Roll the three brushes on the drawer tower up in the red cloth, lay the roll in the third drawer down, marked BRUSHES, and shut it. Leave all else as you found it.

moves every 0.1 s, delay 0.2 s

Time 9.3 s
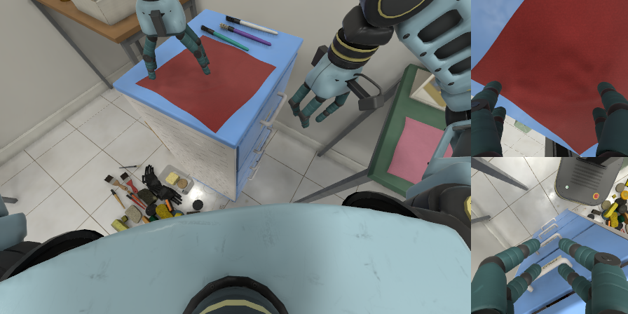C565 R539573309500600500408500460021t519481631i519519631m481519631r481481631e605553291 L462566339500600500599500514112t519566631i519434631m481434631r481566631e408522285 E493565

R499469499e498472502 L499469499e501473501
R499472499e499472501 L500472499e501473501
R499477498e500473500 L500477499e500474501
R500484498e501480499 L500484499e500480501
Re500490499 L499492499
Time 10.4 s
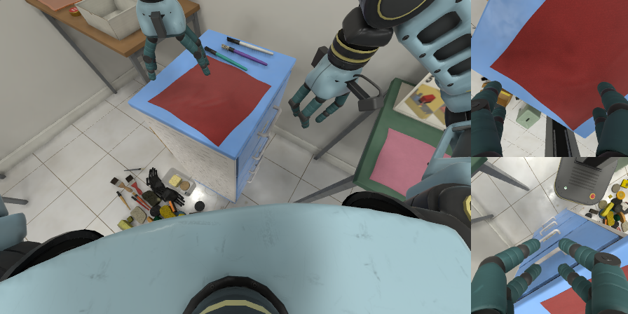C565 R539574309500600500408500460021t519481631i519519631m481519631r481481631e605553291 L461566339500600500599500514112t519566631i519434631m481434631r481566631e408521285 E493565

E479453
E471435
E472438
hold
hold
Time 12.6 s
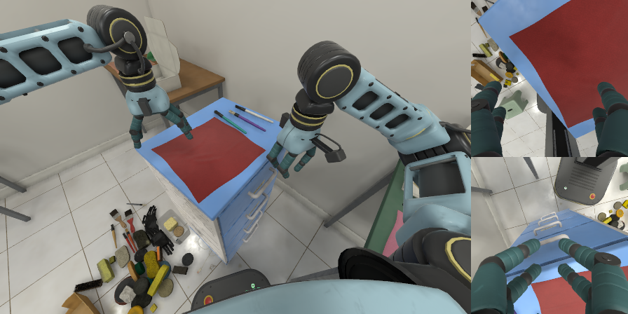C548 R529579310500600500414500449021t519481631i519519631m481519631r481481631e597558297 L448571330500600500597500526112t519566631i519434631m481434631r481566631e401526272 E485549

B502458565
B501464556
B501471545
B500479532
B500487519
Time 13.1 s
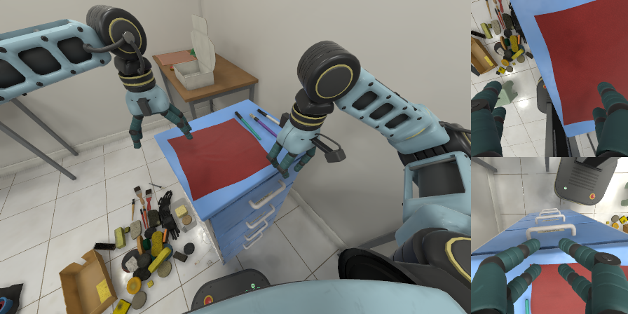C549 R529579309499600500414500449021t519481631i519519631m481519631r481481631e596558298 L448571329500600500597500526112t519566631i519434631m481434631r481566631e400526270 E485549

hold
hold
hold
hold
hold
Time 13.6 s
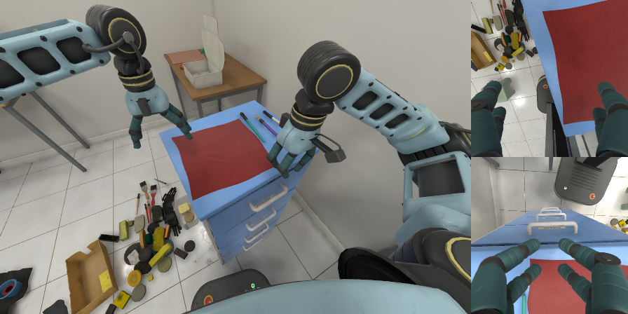C549 R529579309500600500414500449021t519481631i519519631m481519631r481481631e597558300 L448571329500600500597500526112t519566631i519434631m481434631r481566631e402526269 E485549

R499501507e497498502
R495502517500501500500e498494503
R490503535500502500500e493487507
R487504550500503500500e488483511
R485506562501503500500e482480514 Le501501501
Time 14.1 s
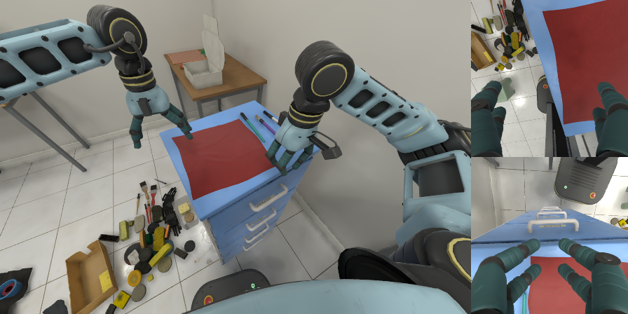C548 R528580313499600500414499449021t519481631i519519631m481519631r481481631e597558300 L448571329500600500597500526112t519566631i519434631m481434631r481566631e402526269 E485549

R484507568501504500500e477480516
R484507572502504500500e470484519
R483506573502504500500e465489520
R483507573502504500500e457494522
R482507572502504500500e452495521
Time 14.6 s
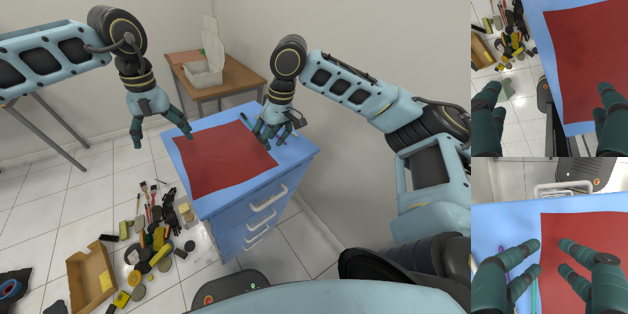C549 R522583339500600498411499453021t519481631i519519631m481519631r481481631e589551306 L448572329500600500597500526112t519566631i519434631m481434631r481566631e402526269 E485549

R483507570502504500500
R484506566502503500500
R487505553502503500500
R490504538
R494502521
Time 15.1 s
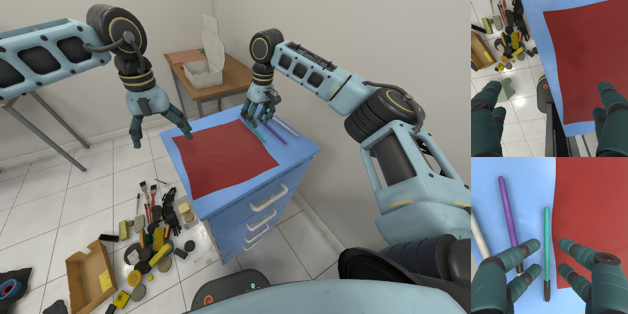C549 R516585368500600498409499458021t519481631i519519631m481519631r481481631e570548314 L448571329500600500597500526112t519566631i519434631m481434631r481566631e402526269 E485549

hold
hold
hold
hold
R500504499
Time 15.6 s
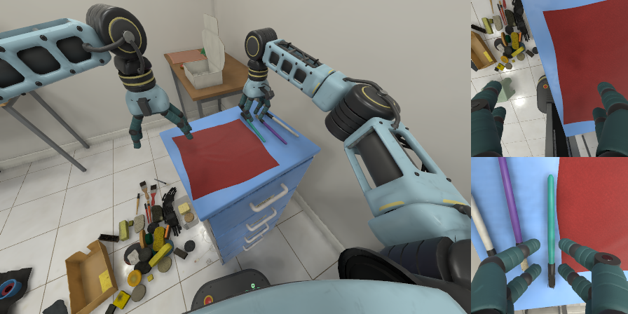C549 R514586376500600499409499459021t519481631i519519631m481519631r481481631e559547316 L448571329500600500597500526112t519566631i519434631m481434631r481566631e402526269 E485549

R500510498
R501516498
R501520497
R501521498
R500520498
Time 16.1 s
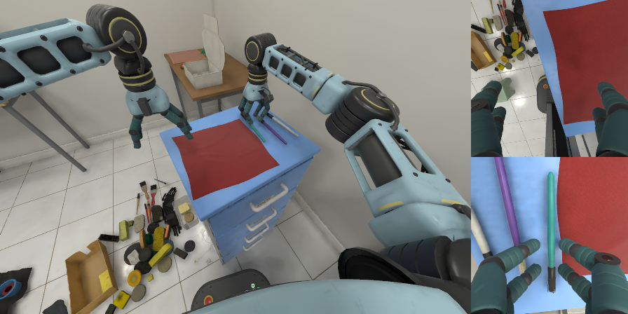C549 R514590376500600500409500459021t519481631i519519631m481519631r481481631e560548316 L448571329500600500597500526112t519566631i519434631m481434631r481566631e402526269 E485549

R500516498
R500512498
hold
hold
hold
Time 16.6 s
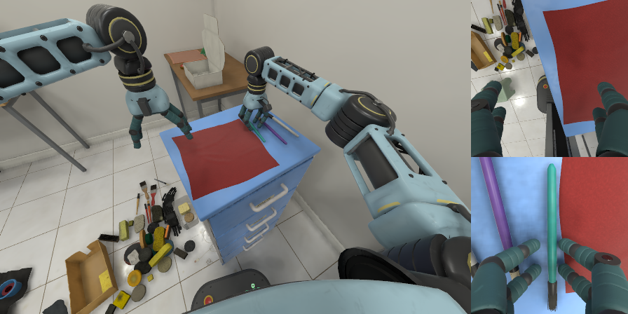C549 R514597375500600500409500459021t519481631i519519631m481519631r481481631e562552316 L448571329500600500597500526112t519566631i519434631m481434631r481566631e402526269 E485549

hold
Rt500504500i500495500m500494500r500505500
hold
Rt500504500
Rt500504500i500495500m500494500r500505500
Rt500504500i500496500m500494500r500505500
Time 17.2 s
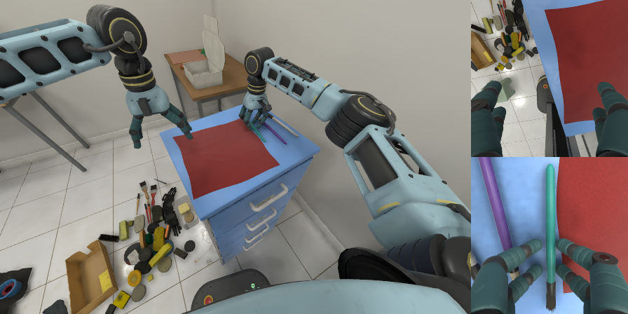C548 R514597376499600500409500459014t519484631i519515631m481515631r481484631e562552316 L448571329500600500597500526112t519566631i519434631m481434631r481566631e402526269 E485549

Rt500504500i500496500r500505500
Rt500499500i500500501m500499499r500501499
Rt500503499i500494498m500493497r500507498
Rt500507497i500489495m500488494r500512495
Rt500510496i500486494m500485493r500515494
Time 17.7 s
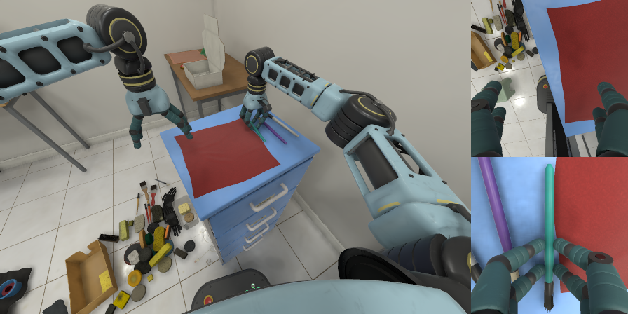C548 R514597376499600500409499459008t519487631i519512631m481512632r481487631e562552316 L448571329500600500597500526112t519566631i519434631m481434631r481566631e402526269 E485549

Rm500485494
Rt500508497
hold
Rm500486494
hold
hold
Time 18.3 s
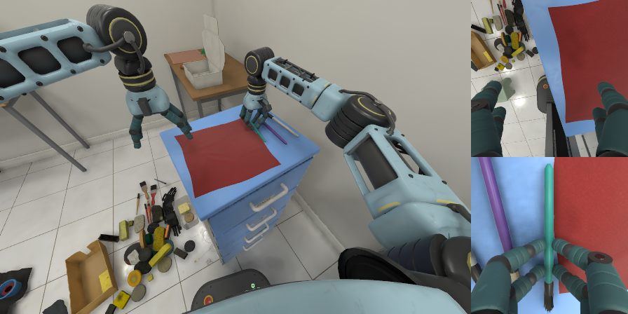C548 R514597376499600500409500459005t519489630i519510630m481510631r481488631e562552316 L448571329500600500597500526112t519566631i519434631m481434631r481566631e402526269 E485549

R500498499
R500493499500499499500
R500485497500498500500
R499477494500496500500
R496477486500489500500e503489499
R492481478500482500500
R489489469500473500500
R487495463500467500500
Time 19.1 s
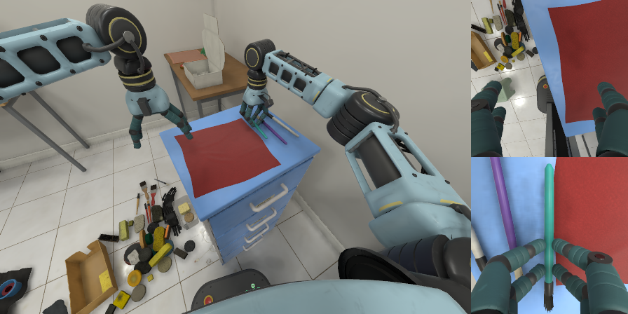C549 R514591374500600500411500455005t519489630i519510630m481510631r481488631e562550316 L448571329500600500597500526112t519566631i519434631m481434631r481566631e402526269 E485549

R486498459500463500500
R485499457500462500500
R485499457499461500500
R485499457499461500500e507500498
R484499457499461500500
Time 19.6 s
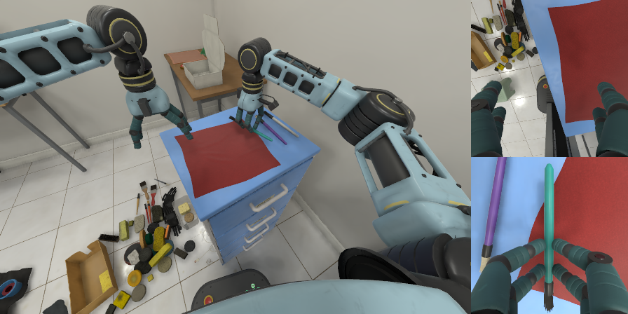C549 R508589360500600501439501421005t519489630i519510630m481510631r481488631e568550315 L448571329500600500597500526112t519566631i519434631m481434631r481566631e402526269 E485549

R484499457499461500500
R484499456499461500500
R485500456499461500500
R485501458499462500500
R486502460500464500500
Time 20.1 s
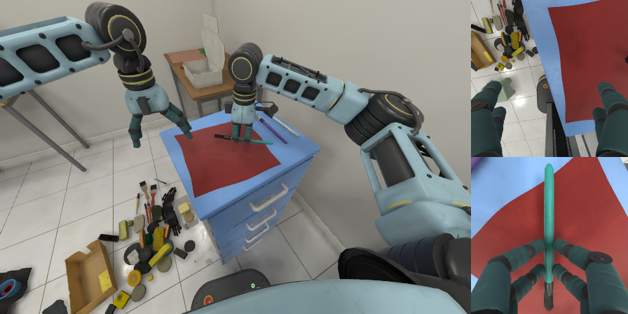C549 R502588343500600501489501401005t519489630i519510630m481510631r481488631e571550314 L448571329500600500597500526112t519566631i519434631m481434631r481566631e402526269 E485549

R488505467500470500500
R491510475499478500500
R495515485499487500500
R498518492
R499516497e501504500
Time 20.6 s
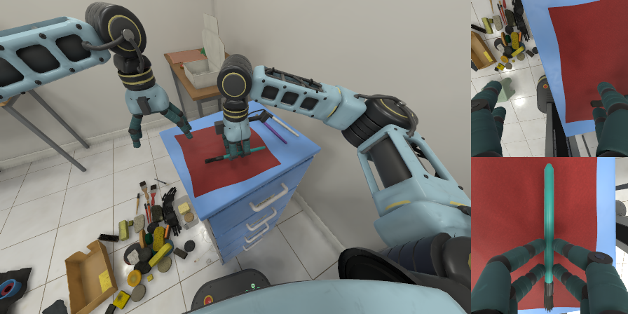C549 R497589328500600501536501407005t519489630i519510630m481510631r481488631e570551314 L448571329500600500597500526112t519566631i519434631m481434631r481566631e402526269 E485549

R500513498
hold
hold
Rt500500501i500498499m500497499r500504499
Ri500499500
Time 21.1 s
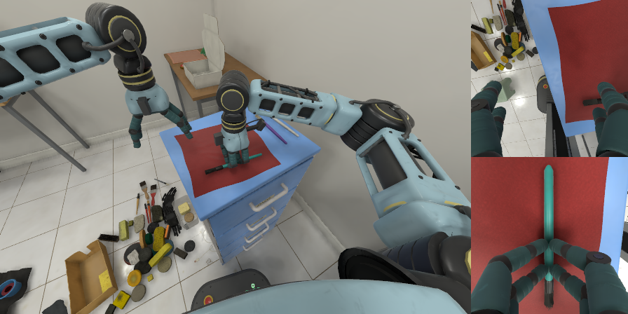C549 R496595327500600500541500409000t519493629i519505628m481505629r481493629e570553314 L448571329500600500597500526112t519566631i519434631m481434631r481566631e402526269 E485549

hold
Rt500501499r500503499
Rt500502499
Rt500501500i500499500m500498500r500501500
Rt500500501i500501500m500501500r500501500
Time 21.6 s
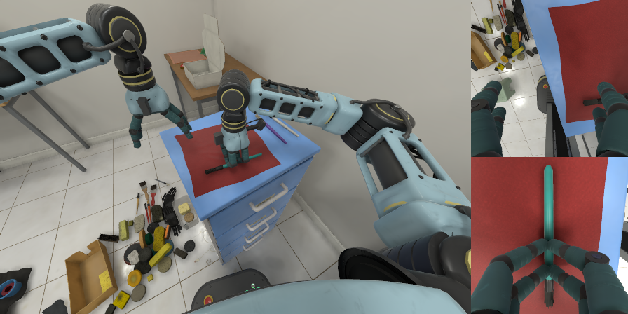C548 R496595327500600500541500409000t519492630i519505629m481505629r481493629e570553315 L448571330500600500597500526112t519566631i519434631m481434631r481566631e402526269 E485549

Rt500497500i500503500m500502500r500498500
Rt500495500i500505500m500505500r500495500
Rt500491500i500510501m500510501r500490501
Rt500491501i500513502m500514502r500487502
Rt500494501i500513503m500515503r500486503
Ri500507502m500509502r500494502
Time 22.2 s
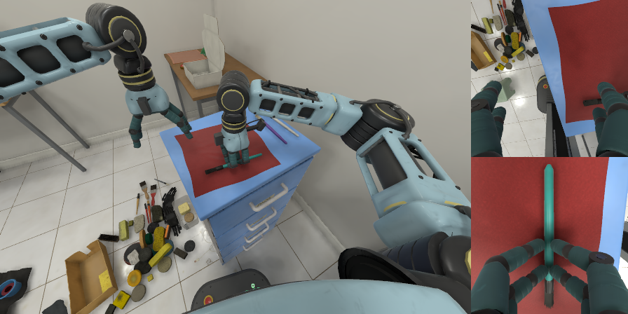C548 R496595327500600500541500409009t519485630i519511629m481510629r481488629e570553314 L448571329500600500597500526112t519566631i519434631m481434631r481566631e402526269 E485549

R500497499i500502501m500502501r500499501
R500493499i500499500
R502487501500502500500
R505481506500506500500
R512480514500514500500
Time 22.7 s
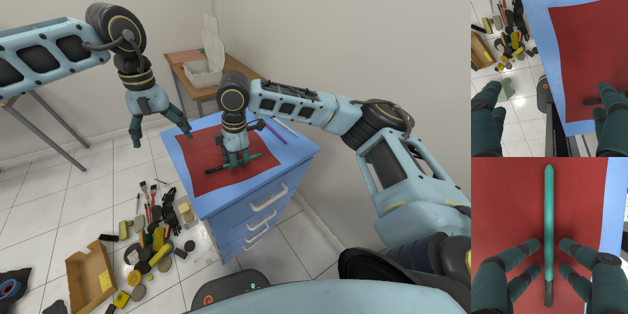C549 R496595327500600500541500409022t519481631i519519631m481519631r481481631e570553314 L448571329500600500597500526112t519566631i519434631m481434631r481566631e402526269 E485549

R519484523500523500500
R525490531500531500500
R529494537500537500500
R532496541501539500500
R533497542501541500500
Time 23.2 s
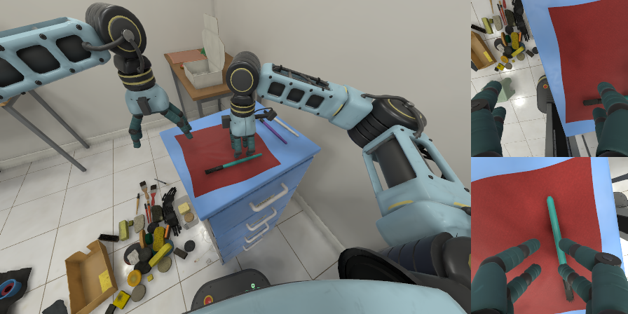C549 R502589335500600499515500401021t519481631i519519631m481519631r481481631e573551314 L448571329500600500597500526112t519566631i519434631m481434631r481566631e402526269 E485549

R533497541501541499500e510496496
R533497541500541499500e505496498
R533497541500541499500e502496499
R532497542501541500500e500497500
R532497541501540500500e496496502
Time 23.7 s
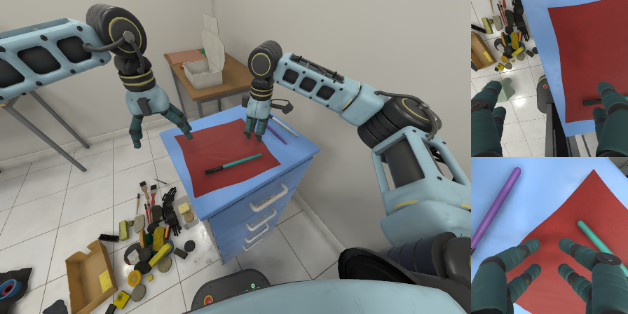C549 R515588352500600499458499409021t519481631i519519631m481519631r481481631e578551312 L448571329500600500597500526112t519566631i519434631m481434631r481566631e402526269 E485549

R531497539501539499500e494495502
R527497534501534499500
R521497526501526499500
R513498517501517500500
R506498508501509500500
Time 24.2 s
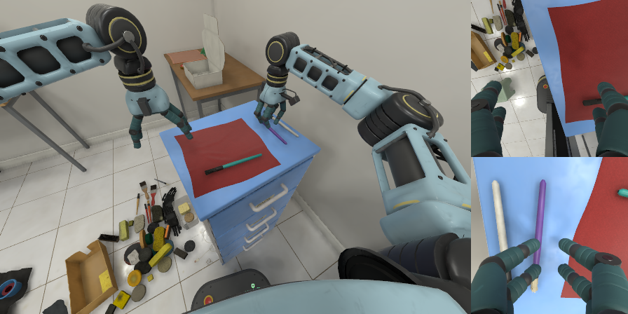C549 R528587369500600499417499444021t519481631i519519631m481519631r481481631e577549312 L448571329500600500597500526112t519566631i519434631m481434631r481566631e402526269 E485549

hold
hold
hold
R500504499
R500509500500498500500
R500516501
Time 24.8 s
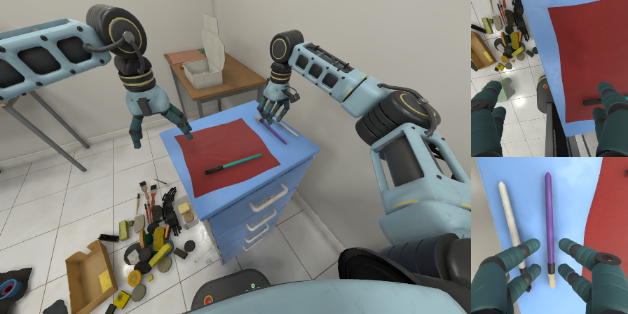C549 R530587372500600500411500454021t519481631i519519631m481519631r481481631e576549312 L448571329500600500597500526112t519566631i519434631m481434631r481566631e402526269 E485549

R500519502500497500500
R500521501
R500519500
R500515499
R500511498
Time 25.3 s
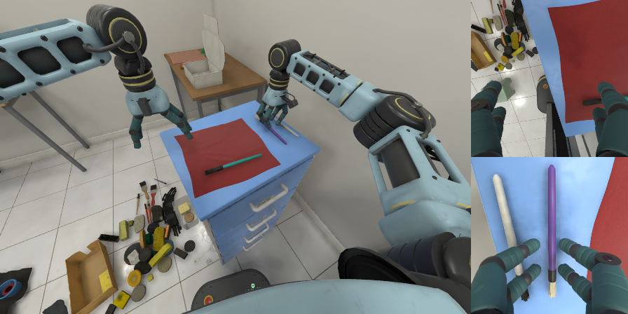C549 R530593373500600500412500452021t519481631i519519631m481519631r481481631e576551312 L448571329500600500597500526112t519566631i519434631m481434631r481566631e402526269 E485549

hold
hold
R499502499
hold
hold
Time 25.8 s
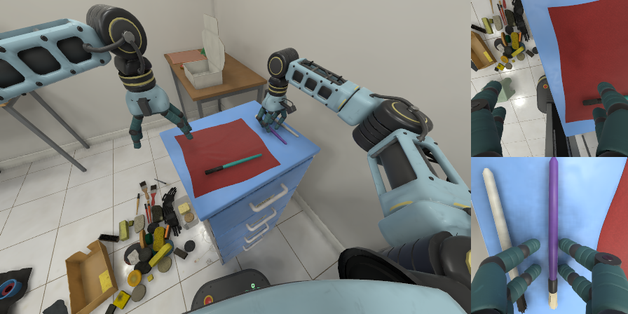C549 R531597373500600500413500451021t518481631i519519631m481519631r481481631e576553312 L448571329500600500597500526112t519566631i519434631m481434631r481566631e402526269 E485549

Rt500505500i500495500m500495500r500505500
R500502499500500500500
hold
Rt500505500i500495500m500495500r500505500
Rt500505500i500495500m500495500r500505500
Rt500505500i500495500
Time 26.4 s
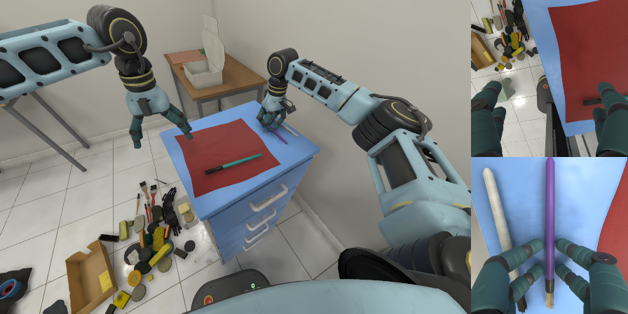C548 R531597373500600500413500451013t518485631i519515631m481515631r481485631e576553313 L448571329500600500597500526112t519566631i519434631m481434631r481566631e402526269 E485549

Rt501500500i500499500m500498500r500500501
Rt500503499i500495498m500495498r500505498
Rt500506497i500490496m500490496r500510496
Rt500509496i500486494m500487494r500513494
Ri500487494
hold
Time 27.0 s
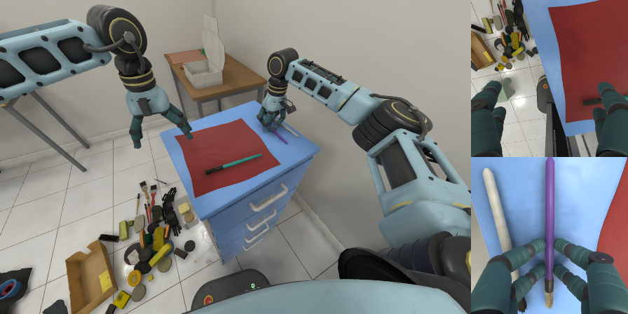C548 R531597373500600500413500451007t519488631i519512631m481511631r481488631e576553313 L448571329500600500597500526112t519566631i519434631m481434631r481566631e402526269 E485549

Rt500507497i500488495
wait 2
R500497499
R499492498
R498484497500498500500
R495477493500494500500
R488477485500486500500
R481482477500478500500
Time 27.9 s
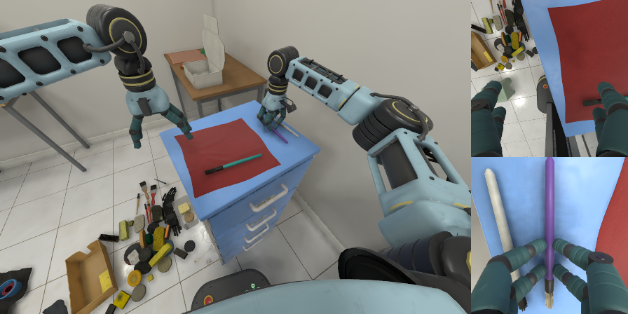C549 R530595373500600500413500451006t519489630i519511631m481511631r481488630e576552312 L448571329500600500597500526112t519566631i519434631m481434631r481566631e402526269 E485549

R473489469500470500500e501496499
R468494464500464500500e501497499
R466497461500460500500
R464499459500459500500
R464500459499458500500
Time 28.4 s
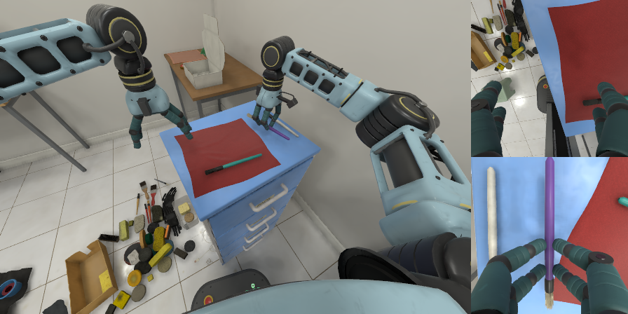C549 R523588364500600500432500427006t519489630i519511631m481511631r481488630e577550312 L448571329500600500597500526112t519566631i519434631m481434631r481566631e402526269 E485549

R464500459499458500500
R464499459499458500500
R464499459499459500500
R465499459500460500500
R467501461500461501500e481499505
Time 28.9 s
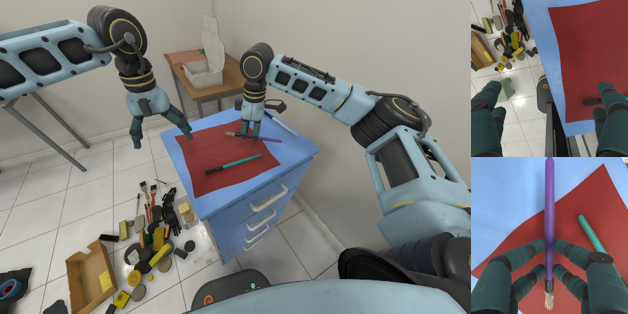C549 R508589348500600500485500401006t519489630i519511631m481511631r481488630e574551313 L448572329500600500597500526112t519566631i519434631m481434631r481566631e402526269 E485549

R472505467500467501500
R478509474499474501500
R486515483499484500500
R493519491499491500500
R498518496
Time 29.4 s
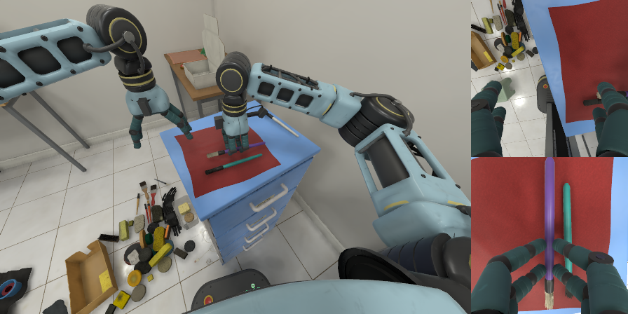C549 R495590334500600501535500407006t519489630i519511631m481511631r481488630e568551315 L448571329500600500597500526112t519566631i519434631m481434631r481566631e402526269 E485549

R500513498
hold
R500503499
hold
hold
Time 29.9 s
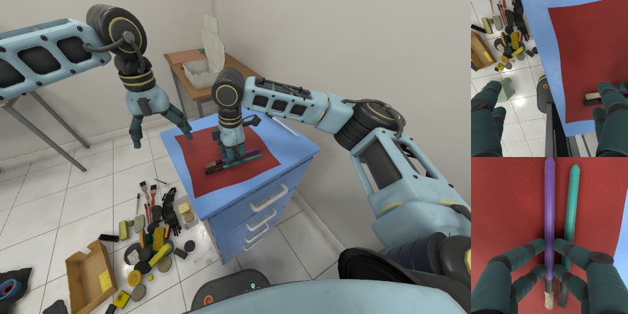C549 R493596332500600500543500410006t519489630i519511631m481511631r481488630e567554315 L448571329500600500597500526112t519566631i519434631m481434631r481566631e402526269 E485549

hold
hold
hold
Rt500503499i500495498m500495498r500505498
Rt500499500i500501500m500501500r500499500
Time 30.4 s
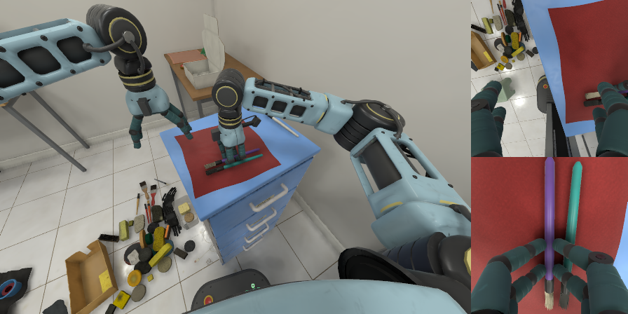C549 R493596332500600500543500410006t519489630i519511631m481511631r481488630e567554315 L448571329500600500597500526112t519566631i519434631m481434631r481566631e402526269 E485549

Rt500498500i500503500m500503500r500498500
Rt500496500i500504500m500504500r500496500
Rt500494500i500505500m500506500r500495500
Rm500506500
Ri500503500m500504500
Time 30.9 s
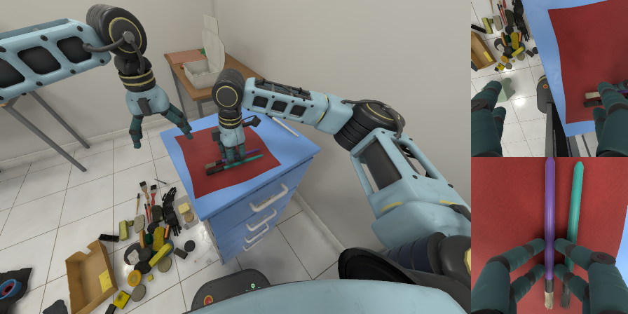C549 R493596332500600500543500410010t519487631i519514631m481513631r481486631e567554315 L448571329500600500597500526112t519566631i519434631m481434631r481566631e402526269 E485549

Ri500502500
R501497499
R501493499
R503487501501502500500
R506482505501506500500
